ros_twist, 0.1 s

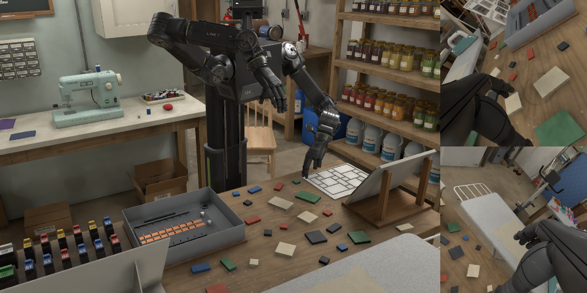R 490 -289 461, 0 0 -100, 100 0 0, 81, tips 13 -10 103, 18 89 104, 3 90 105, -11 90 102, -24 88 86. L 456 -35 134, -1 1 -100, -23 97 1, 81, tips 13 11 103, 20 -89 104, 5 -90 105, -9 -33 56, -18 -33 50. Base. Camera 1303 -1120 837, -73 56 -41, 62 78 -3

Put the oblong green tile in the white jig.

right_twist: {linear: {x: 0.000, y: 0.000, z: 0.000}, angular: {x: 0.00, y: 0.00, z: 0.00}}
right_gripper: {position: 0.081}
right_thumb: {thumb_x: 0.000, thumb_y: 0.000, thumb_z: 0.000}
right_index: {index_x: 0.000, index_y: 0.000, index_z: 0.000}
right_middle: {middle_x: 0.000, middle_y: 0.000, middle_z: 0.000}
right_ring: {ring_x: 0.000, ring_y: 0.000, ring_z: 0.000}
right_little: {little_x: 0.000, little_y: 0.000, little_z: 0.000}
left_twist: {linear: {x: -0.020, y: 0.014, z: -0.033}, angular: {x: -0.02, y: 0.04, z: -0.04}}
left_gripper: {position: 0.081}
left_thumb: {thumb_x: 0.000, thumb_y: 0.000, thumb_z: 0.000}
left_index: {index_x: 0.000, index_y: 0.000, index_z: 0.000}
left_middle: {middle_x: 0.000, middle_y: 0.000, middle_z: 0.000}
left_ring: {ring_x: 0.000, ring_y: 0.000, ring_z: 0.000}
left_little: {little_x: 0.000, little_y: 0.000, little_z: 0.000}
cmd_vel: {linear: {x: 0.000, y: 0.000}, angular: {z: 0.00}}
